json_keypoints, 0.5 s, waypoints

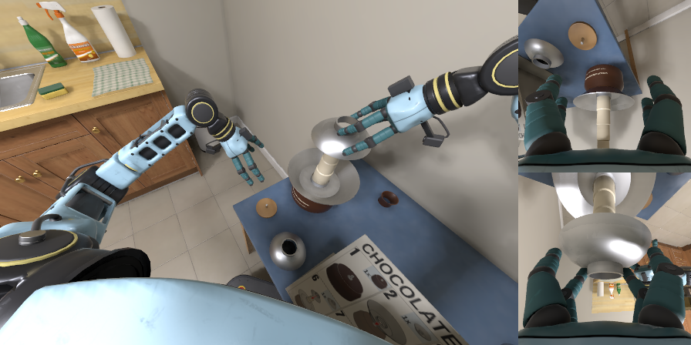R 496 -117 1099, 25 55 -79, -91 40 0, 112, tips 18 -66 131, 19 66 131, -19 34 136, -19 -33 137. L 452 117 957, 13 -51 -85, 97 25 0, 112, tips 18 66 131, 19 -66 131, -19 -66 131, -19 66 131. Base. Camera 125 19 1366, 57 15 -80, 26 -97 0
{"right": {"points": [466.6, -183.8, 1193.9, 556.6, -143.9, 1098.9, 436.2, -90.6, 1098.4], "thumb": [18.4, -66.3, 131.1], "index": [18.6, 65.8, 131.1], "middle": [-18.6, 34.0, 136.1], "ring": [-18.6, -32.8, 136.6]}, "left": {"points": [436.3, 178.7, 1058.9, 516.0, 133.8, 957.1, 388.4, 101.0, 956.9], "thumb": [18.3, 65.6, 131.2], "index": [18.6, -65.7, 131.2], "middle": [-18.6, -65.8, 131.0], "ring": [-18.6, 65.9, 131.2]}, "base": [0.0, 0.0, 0.000]}

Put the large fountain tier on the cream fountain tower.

{"right": {"points": [468.3, -184.0, 1130.1, 558.4, -144.0, 1035.1, 437.9, -90.8, 1034.6], "thumb": [18.1, -66.1, 131.1], "index": [18.6, 66.1, 131.4], "middle": [-18.6, 14.0, 133.1], "ring": [-18.6, -12.9, 133.6]}, "left": {"points": [436.9, 178.5, 1059.5, 516.0, 133.5, 957.2, 388.3, 101.0, 957.6], "thumb": [18.4, 65.7, 131.4], "index": [18.6, -66.1, 131.3], "middle": [-18.6, -66.2, 131.2], "ring": [-18.6, 66.3, 131.3]}, "base": [0.2, -0.2, 0.001]}
